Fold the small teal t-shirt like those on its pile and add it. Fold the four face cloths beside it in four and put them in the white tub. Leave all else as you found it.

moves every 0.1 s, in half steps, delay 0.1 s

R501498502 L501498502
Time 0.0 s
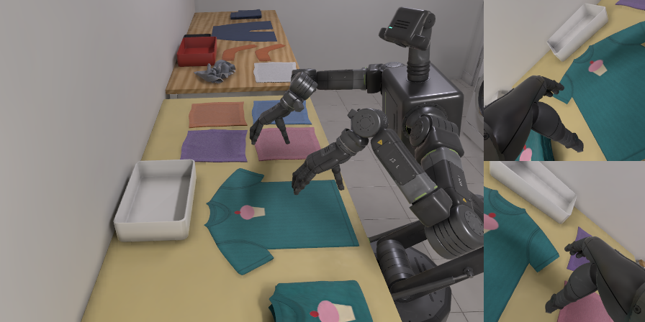C532 R519672552500600500400500505096t515488623i521606624m504606625r487607622l472604602e556645627 L548658466500600500600500495096t515512623i521394624m504394625r487393622l472396602e614653415

B499504501
B498513504
B495526507
B492538510
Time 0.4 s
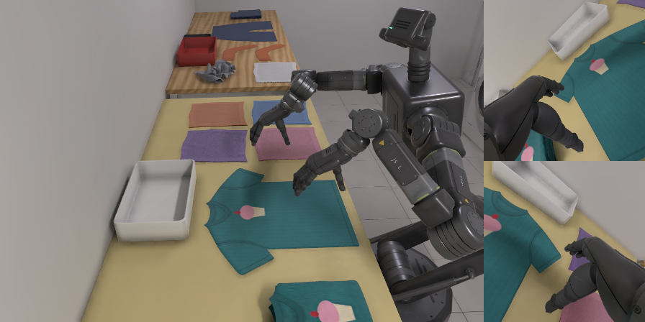C532 R520672549500600499400500504096t515488623i521606624m504606625r487607622l472604602e556645624 L548658463500600500600500496096t515512623i521394624m504394625r487393622l472396602e615653412

B490548513
B490553515
B489554515
L501496504 B489552515
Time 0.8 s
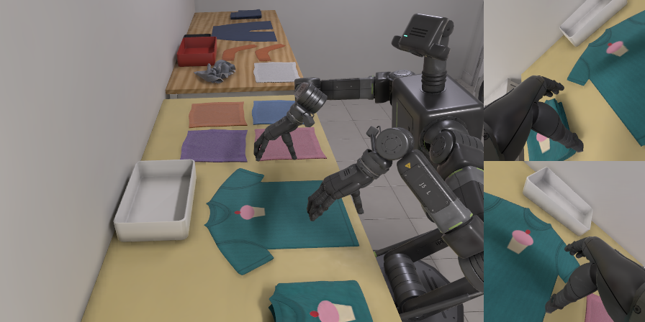C532 R523671522500600500400500500096t515488623i521606624m504606625r487607622l472604602e556645601 L555658437500600500600500500096t515512623i521394624m504394625r487393622l472396602e623653392

B491547513
B493538511
B495526507
B497514504
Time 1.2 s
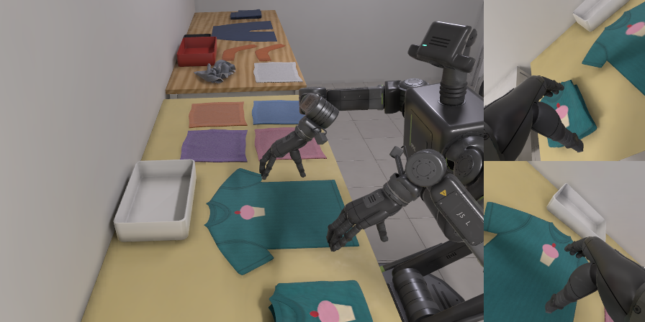C532 R527671500500600500400500497096t515488623i521606624m504606625r487607622l472604602e557645578 L562658416500600501600500503096t515512623i521394624m504394625r487393622l472396602e632652371

hold
hold
hold
hold
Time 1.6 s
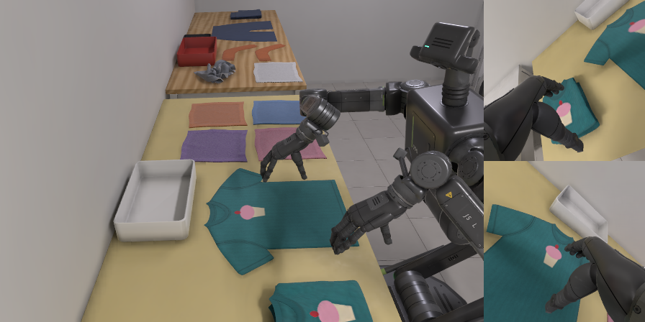C532 R528672497500600500400500496096t515488623i521606624m504606625r487607622l472604602e558646574 L563658414500600500600500504096t515512623i521394624m504394625r487393622l472396602e634652367

hold
hold
hold
hold
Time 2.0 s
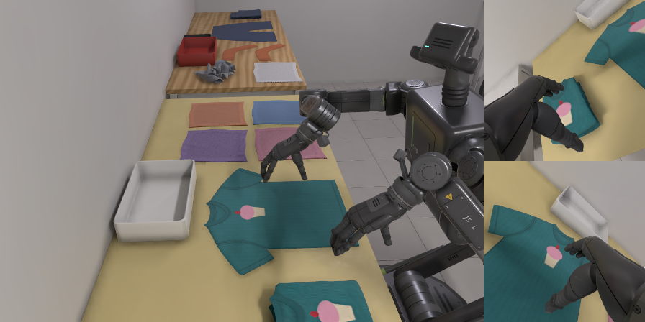C532 R528672496500600500400500496096t515488623i521606624m504606625r487607622l472604602e558645573 L563658413500600500600500504096t515512623i521394624m504394625r487393622l472396602e634653368

R501498502
R503500500499500498500
R506502495496500495500
R509506492494498492500e501502502
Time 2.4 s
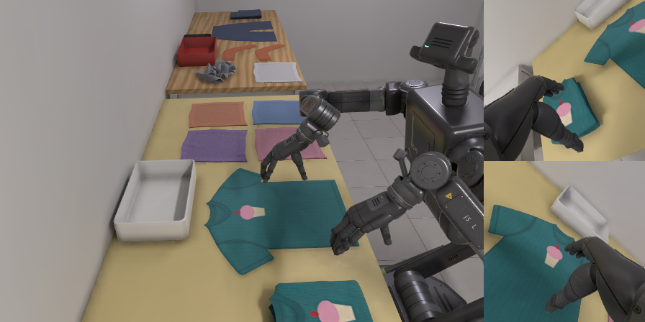C532 R528672496501600500400501496096t515488623i521606624m504606625r487607622l472604602e558645573 L563658413500600500600500504096t515512623i521394624m504394625r487393622l472396602e634653368

R512510487488498489500e501500504
R517514483484498485500e501502507
R520518477479500478500e501506504
R526518472477500473500e502506506
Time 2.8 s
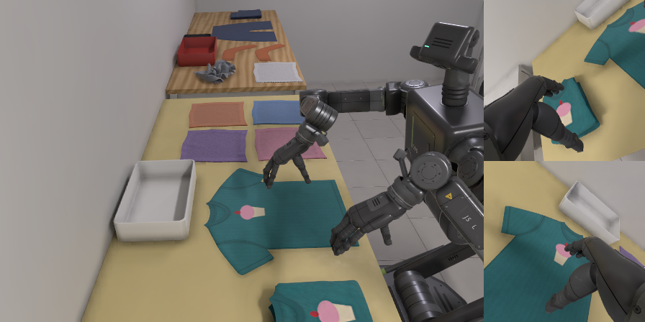C532 R531674492510599491401510495096t515488623i521606624m504606625r487607622l472604602e558646574 L563658413500600500600500504096t515512623i521394624m504394625r487393622l472396602e634653368

R532516467471502469500e502506509
R537514463467504465500e503508510
R540508461463506460500e503510510
R542500456461508454500e505510512
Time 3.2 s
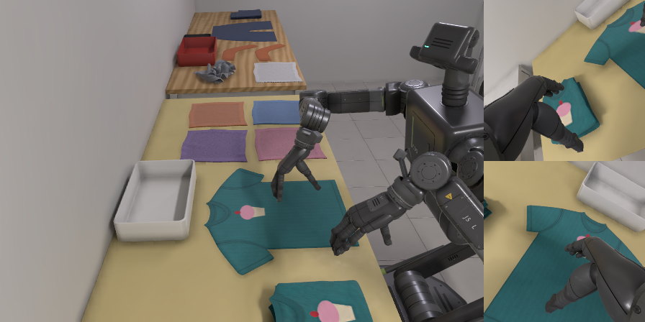C532 R538678484531591472405531492096t515488623i521606624m504606625r487607622l472604602e558647576 L563658413500600500600500504096t515512623i521394624m504394625r487393622l472396602e634653368

R542490454457512450500e503510513
R538478452453518445500e505510515
R531466453450524438500e506512516
R520452456448528434500e507514518
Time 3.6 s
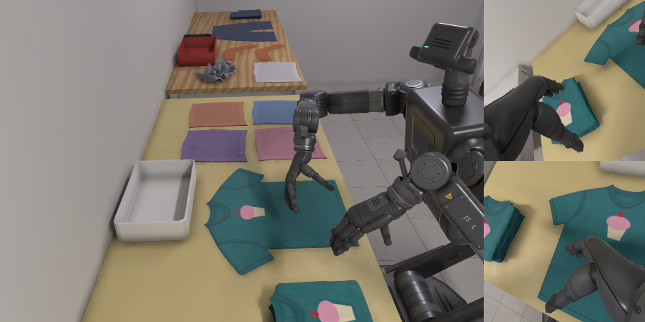C532 R547674473555561444421559487096t515488623i521606624m504606625r487607622l472604602e559649578 L563658413500600500600500504096t515512623i521394624m504394625r487393622l472396602e634653368

R507440459447532429500e507514518
R489428465446538425500e508514519
R466420476445542421500e508514519
R443416488446548415500e511516519
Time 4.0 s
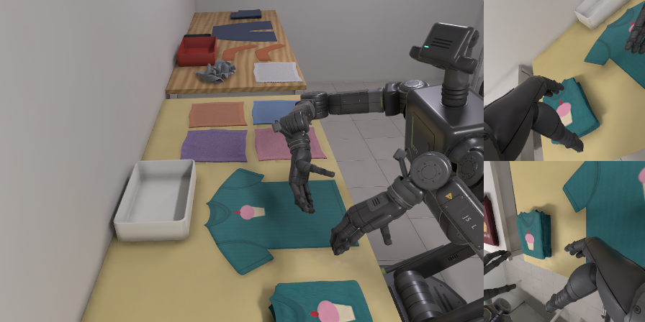C532 R546660464555506417454585475096t515488623i521606624m504606625r487607622l472604602e561652582 L563658413500600500600500504096t515512623i521394624m504394625r487393622l472396602e634653368

R419420504447552411500e511516519
R393428520446554406500e511514519
R372444538447558404500e510516521
R357460557448560402500e510514518
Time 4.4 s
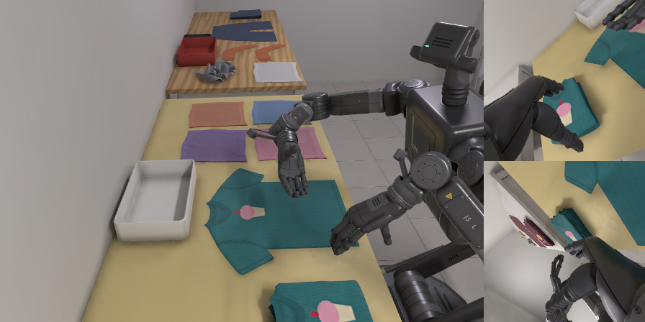C532 R527643465509451413498587451096t515488623i521606624m504606625r487607622l472604602e563655586 L563658413500600500600500504096t515512623i521394624m504394625r487393622l472396602e634653368

R348476575447564398500e510514518
R350492586443564396500e509510513
R362504591439562395500
R387508583439558397500
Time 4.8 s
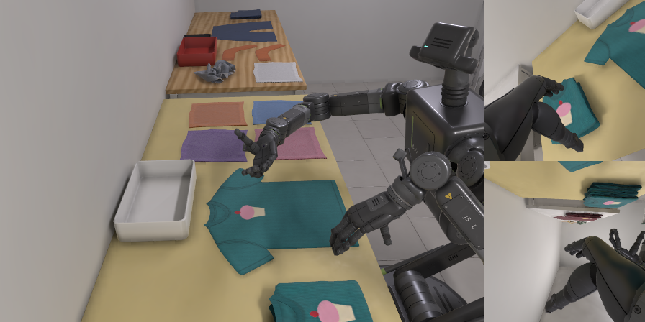C532 R493639481436445447521554418096t515488623i521606624m504606625r487607622l472604602e564657589 L563658413500600500600500504096t515512623i521394624m504394625r487393622l472396602e634653368

R416510574437552401500
R443512562438548409500e494490492
R463518552437544414500e492488488
R481522542438542419500e491486487
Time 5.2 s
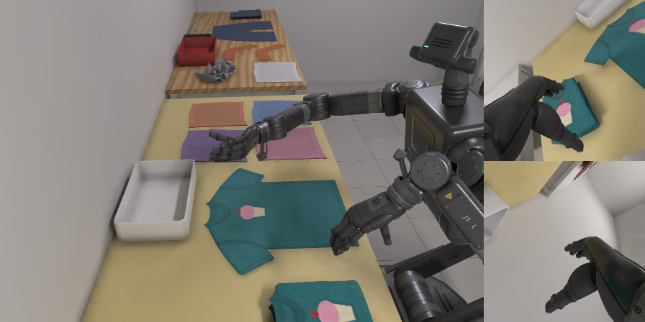C532 R475644497401490492507502400096t515488623i521606624m504606625r487607622l472604602e564656589 L563658413500600500600500504096t515512623i521394624m504394625r487393622l472396602e634653368

R496530538441542422500e492488488
R508538538445542426500e492490488
R516542537447544429500e494490490
R523544539451546431500e495490491
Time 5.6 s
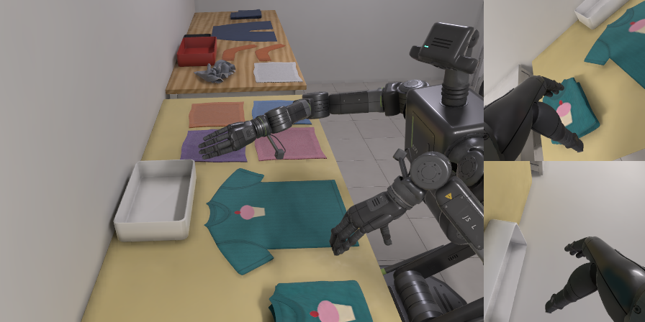C532 R475653505411544514470468410096t515488623i521606624m504606625r487607622l472604602e563654587 L563658413500600500600500504096t515512623i521394624m504394625r487393622l472396602e634653368

R525548544454548434500e495492494
R526546549455550438500e499494498
R524546553459552443500e498496501
R524542553463552447500e500496503
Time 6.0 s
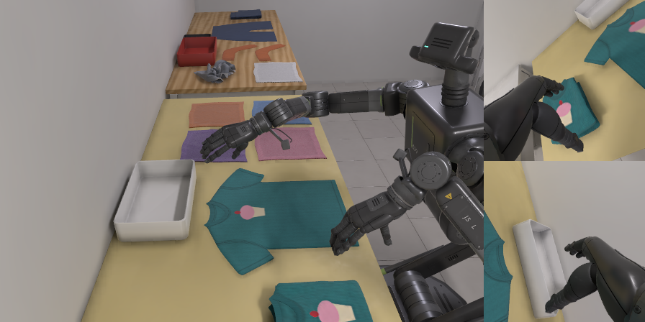C532 R480664514447583517429467438096t515488623i521606624m504606625r487607622l472604602e562653586 L563658413500600500600500504096t515512623i521394624m504394625r487393622l472396602e634653368

R524538550468548454500e501498504
R522528544473544460500e501496504
R521524540477540467500e501496504
R520520536481536472500e501498504
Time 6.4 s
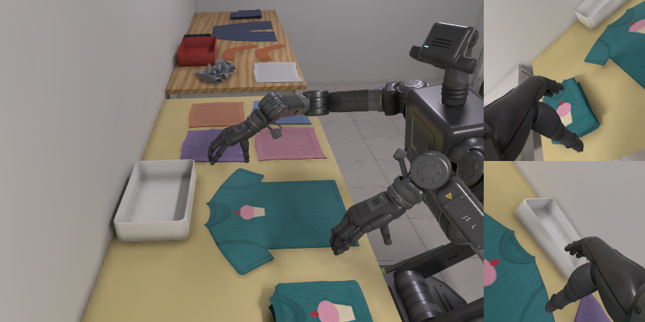C532 R486673523480598509405484472096t515488623i521606624m504606625r487607622l472604602e563652587 L563658413500600500600500504096t515512623i521394624m504394625r487393622l472396602e634653368

R518514530485530476500e501498502
R515512524489524481500
R513508515491518487500
R509504511495512491500
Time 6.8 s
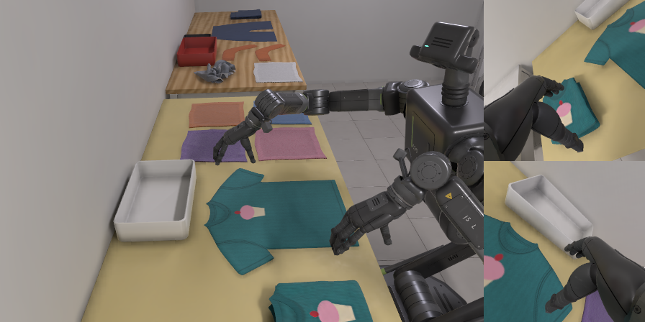C532 R490676528497600502400497492096t515488623i521606624m504606625r487607622l472604602e563652588 L563658413500600500600500504096t515512623i521394624m504394625r487393622l472396602e634653368

hold
R503498503
R501498502500500500500
hold
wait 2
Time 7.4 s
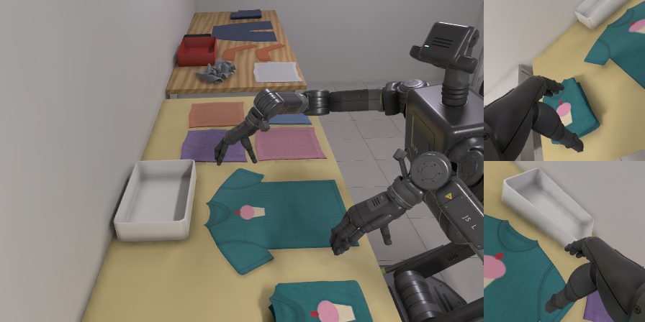C532 R491677528500600500400500496096t515488623i521606624m504606625r487607622l472604602e563652588 L563658413500600500600500504096t515512623i521394624m504394625r487393622l472396602e634653368

hold
R503496503
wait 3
Rt500502501i500498501m500497500r500497500l500498501 L488498513t500498501i500502501m500503500r500503500l500502501
R500498503t500508501i500492501m500492500r500492500l500494503 L475498524t500492501i500508501m500508500r500509500l500506503e491452492
Rt500511501i500489501m500488500r500488500l500492504 L468498530t500489501i500511501m500512500r500512500l500508504e462476501
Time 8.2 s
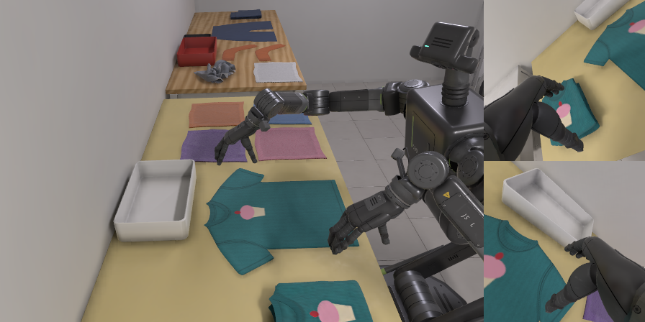C532 R491676528500600500400500496096t515489623i521605625m504605625r488605622l472603603e563652588 L562658414501600500600499504096t515511623i521395625m504395625r487395622l472397603e634651367

R497500503t500512500i500487500m500488500r500488500 L453500543t500488500i500513500m500512500r500512500
R496502501t500512500i500489500m500488500r500488500l501496502 L437504556t500488500i500511500m500512500r500512500l500504502
R493504501t500512500i500488500m500488500r500488500l501493503 L427506565t500488500i500512500m500512500r500512500l501507503e376538548
R494504502t500514500i500488500m500488500r500488500l501488503 L425508569t500486500i500512500m500512500r500512500l501511503e396510544
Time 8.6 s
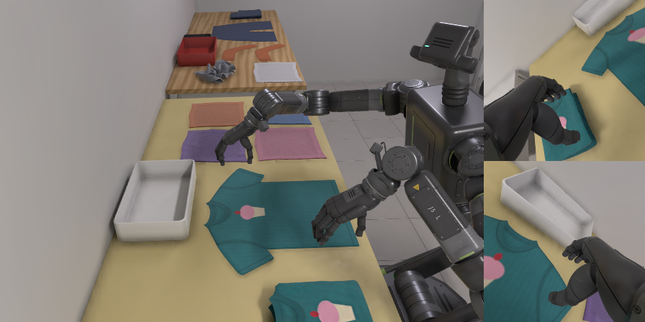C532 R490677529500600500400500496070t515504624i521589625m504590625r488590622l472596607e563652588 L551659423501600500600499504070t515496624i521411625m504410625r488410622l472404607e619653371

R497504503t500506500i500494500m500493500r500493500l500491502 L428510567t500498500i500502500m500504500r500505500l501511502e410504545
R496506501t500510500i500496500m500498500r500495500l500491501 L428514564t500489500i500504500m500502500r500505500l500510501
R496508501t499500500i500498500m500498500r500498500l499500500 L430518560t499500500m500502500r500502500l499500500
R496512501t500503500i500496500m500496500r500497500l500496500 L430520557t500497500i500505500m500505500r500504500l500504500
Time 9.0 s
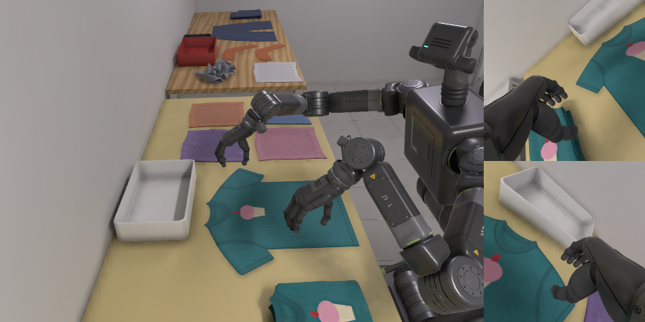C532 R488678529500600500400500496050t515515624i521580625m504581625r488580622l473584609e563653587 L536662435501600500600499504053t515486624i521418626m504418625r488419622l473417609e599656380

R496512501t501509499i500494499m500496499l500496500 L432522556t500499500i500504500m500505500
R496514501t502525495i500487498m500493499r500498500 L434524552t501485498i500507499m500503499
R497514500t500503500i500498500m500499500 L435528550t500499500i500501500m500502500l500500499
R497516500t499493501i500504501 L437530546t500493499i500504499m500503499l499500500
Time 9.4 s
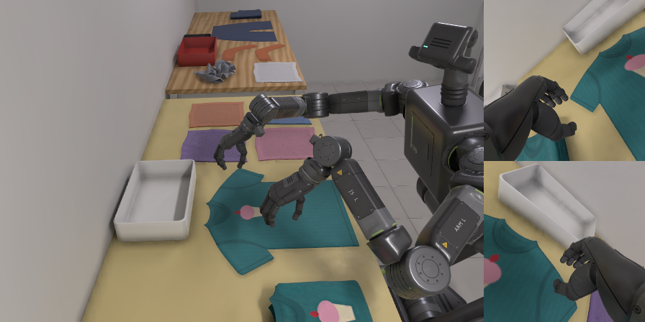C532 R487682529500600500400500496028t516530622i521570624m504575625r488578622l472580609e563654587 L521667446501600500600499504039t515479624i521425625m504423625r488422622l473421609e587659391

R496516501 L438530545t500506501i500498501m500500501
R496516501 L440530541i500498500
R496516501t500497500 L440534541
R496518501e502502499 L440536538l501500500
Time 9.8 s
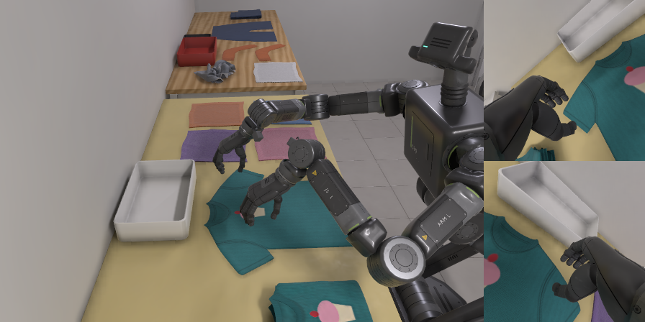C532 R486685529500600500400500496044t515518624i521577626m504577625r488578622l472580610e563656586 L508674455501600500600499504043t515482624i521424625m504423626r488422622l472420609e579661401

R496520501 L444536532
R497520500 L447538530
R497526500 L448550529
R497530500 L451560526
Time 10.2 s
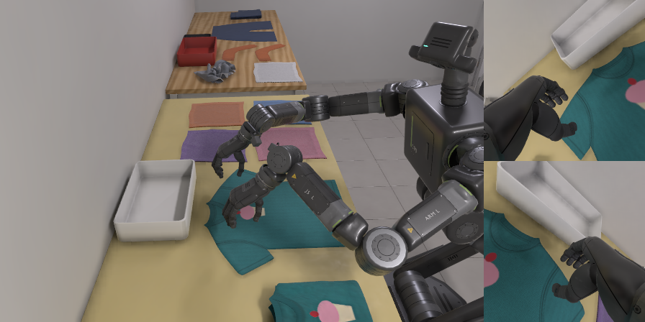C532 R485690529500600500400500496045t515517624i521577626m504577625r488578622l472580610e563657586 L497682461501600500600499504045t515483625i521423625m504423626r488422622l473420609e574663410

R498532501 L457564521
R498528501 L465560517
R500522500 L474548512
R502516499 L481534508
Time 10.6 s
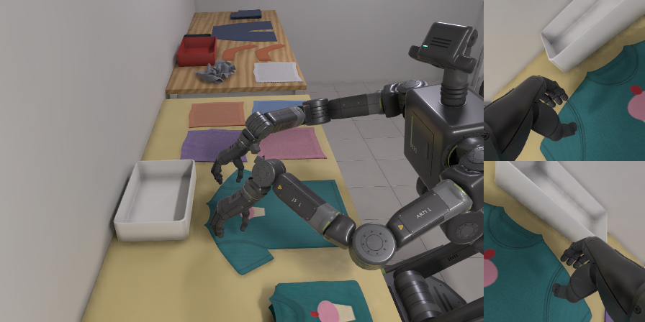C532 R484696529500600500400500496045t515517624i521577626m504577625r488578622l472580610e564660585 L488695465501600500600499504045t515483625i521423625m504423626r488422622l473420609e572666417

R502508499 L491518505
L498506501
hold
hold
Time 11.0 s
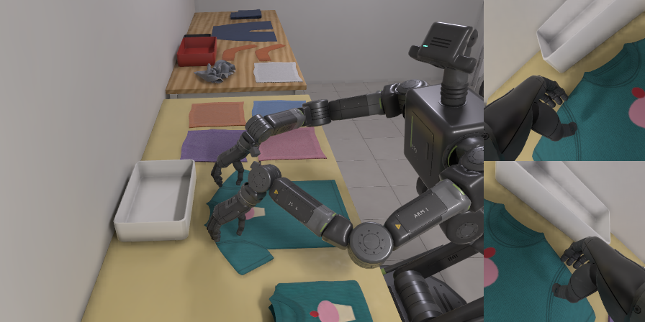C532 R484698529500600500400500496045t515517624i521577626m504577625r488577622l472580610e564661585 L486698466500600500600500504045t515483625i521423625m504423626r488422622l473420609e572668420

hold
hold
R502498499 L503496500
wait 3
R503498500 L504498499
R504506499 L504504499
R506514500 L507514499
R506518500 L506518500
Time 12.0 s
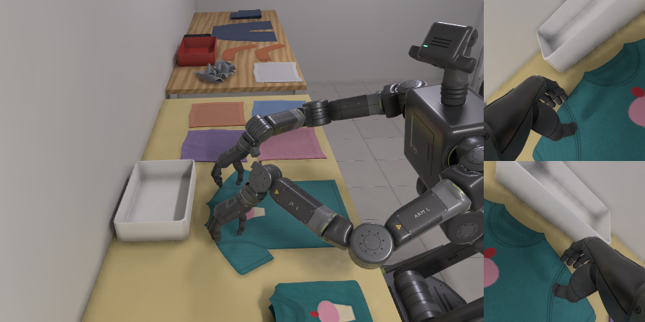C532 R484699528500600500400500496045t515517624i521577626m504577625r488577622l472580610e564661585 L486699466500600500600500504045t515483625i521423625m504423626r488422622l473420609e572668420

R506518500 L504518499
R504512499 L503512500
R503508500 L503508500
R501504502 L503504500
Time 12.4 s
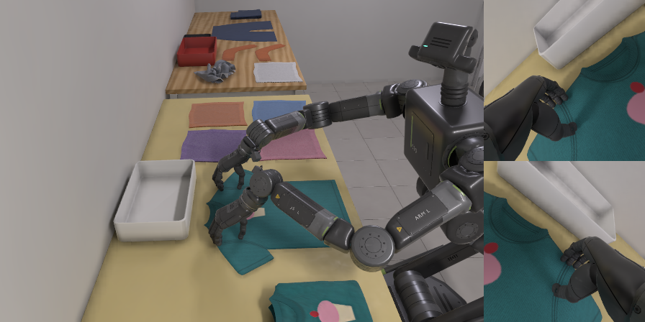C532 R484703528500600500400500496045t515517624i521577626m504577625r488577622l472580610e565663585 L487702466500600500600500504045t515483625i521423625m504423626r488422622l473420609e573670419

R503506500 L503504500
R503506500 L502506499
L500506500m500500499
hold
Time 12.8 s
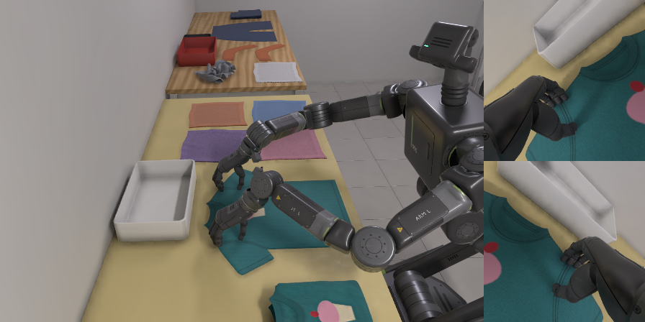C532 R484703528500600500400500496045t515517624i521577626m504577625r488577622l472580610e565664585 L487703466500600500600500504045t515483625i521423625m504423626r488422622l473420609e573671419

R501508502 L503506500
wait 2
Lt500501500
Rt501500501 Li500500501m500500501
hold
Rt500505500i500495500m500495500r500495500l500496500 Lt500495500i500505500m500504500r500505500l500504500
R503506500 Li500506500m500505500
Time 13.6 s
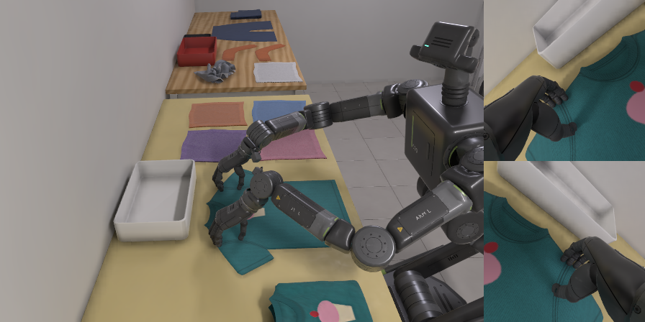C532 R484703528500600500400500496045t515517625i521577626m504577625r488577622l472580610e565664585 L487703466500600500600500504045t515483624i521423626m504423625r488422622l473420609e573671420

Rt500506500i500494500r500495500 Li500506500m500505500r500505500l500504500
Ri500494500m500495500r500495500l500496500 Lt500495500i500506500m500505500r500505500l500504500
Rt500505500i500494500r500495500 Li500506500m500505500r500505500l500504500
Rt500505500i500494500m500495500r500495500l500496500 Lt500495500i500506500m500505500r500505500l500504500
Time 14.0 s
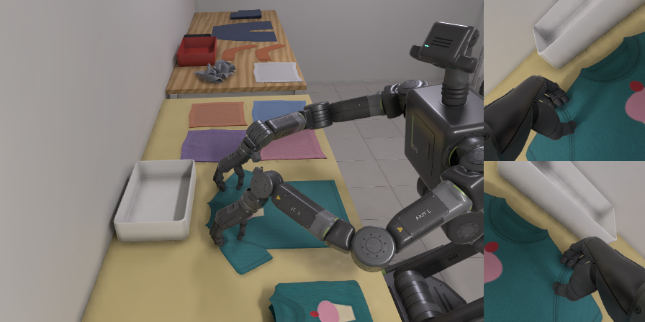C532 R484703528500600500400500496036t515520625i521571626m504572625r488572622l472575610e565664585 L487703466500600500600500504036t515479625i521429626m504428625r488428622l473425609e573671420

Rt501506500i500494500m500495500r500495500l500496500 L502504499t500495500i500506500m500505500r500505500l500505500
Rt501506500i500494500r500495500l500496500 Lt500495500i500506500m500505500r500505500l500505500
Rt501506500i500494500m500495501r500495500l500495500 L502506499t500494500i500507500m500505500r500505500l500505500
R501504502t500507499i500494499m500495500r500495500l500495500 Lt500494500i500507500m500505500r500505500l500505500
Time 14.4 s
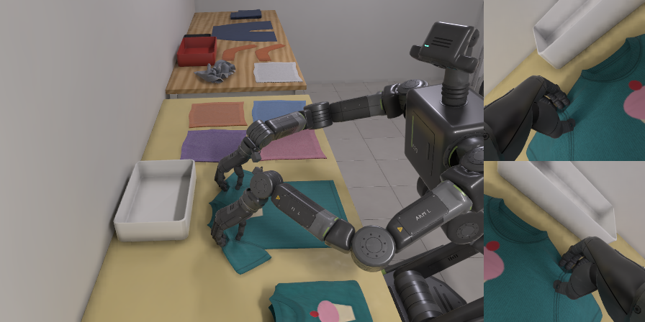C532 R484703528500600500400500496027t515523625i521565626m504566625r488566622l472571610e565664585 L487703466500600500600500504026t515476625i521435626m504434625r488434622l473430609e573671420

Rt500507500i500494500m500495500r500495500l500494500 Lt500494499i500507499m500505500r500505500l500505500
R501506502t500506500i500494500m500494500r500495500l500494500 Lt500494499i500507499m500505500r500505500l500505500
Rt500505500i500495500m500495500r500495500l500494500 Lt500494500i500506500m500505500r500505500l500505500
Rt500507500i500493500m500495500r500494500l500494500 Li500505500m500505500r500505500l500505500
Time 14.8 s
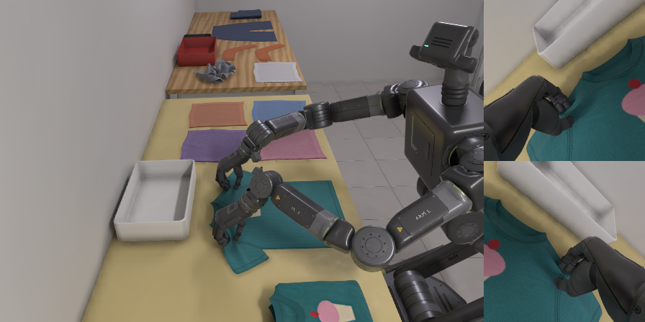C532 R484703528500600500400500496015t515529625i521558626m504560625r488560622l472564610e565664585 L487703466500600500600500504014t515470625i521442626m504440625r488440622l472436609e573671420

Rt500507499i500493499m500494499r500494500l501494500 Lt500495500i500506500m500505500r500505500l500505500
Rt500508500i500493499m500494500r500494500l501494500 Lt500493500i500507499m500505500r500505500l500506500
Rt500508499i500493498m500494500r500494500l500494500 Lt500492499i500507498m500505500r500506500l500506500
Rt500503499m500494499r500494500l500494500 Lt500497499m500505500r500506500l500506500
